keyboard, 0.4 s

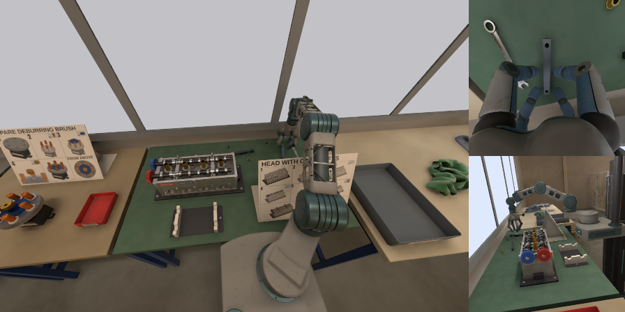R 311 675 694, 0 100 0, -57 -1 82, 44, tips 0 -32 158, 31 0 157, 0 31 158, -31 0 158. Base. Head -6 49. Camera 743, 0 75 66, 100 0 0

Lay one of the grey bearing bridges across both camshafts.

> a1 f33 e1
